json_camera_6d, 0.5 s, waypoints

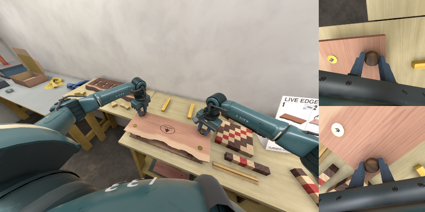R 236 139 578, 0 75 66, -62 -51 59, 31. L -107 46 680, -1 75 67, 65 -51 57, 32. Base. Camera 576, 0 -75 -66
{"right": {"position": [0.236, 0.139, 0.578], "rotation": [-0.782, 0.411, -0.469, -0.623, -0.512, 0.591], "gripper": 0.031}, "left": {"position": [-0.107, 0.046, 0.680], "rotation": [-0.764, -0.435, 0.477, 0.645, -0.505, 0.573], "gripper": 0.032}, "base": [0.000, 0.000, 0.000]}

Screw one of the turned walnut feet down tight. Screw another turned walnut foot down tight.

{"right": {"position": [0.237, 0.139, 0.578], "rotation": [-0.930, -0.241, 0.279, 0.369, -0.613, 0.699], "gripper": 0.023}, "left": {"position": [-0.108, 0.046, 0.680], "rotation": [0.109, -0.659, 0.744, 0.994, 0.080, -0.075], "gripper": 0.022}, "base": [0.000, 0.000, 0.000]}
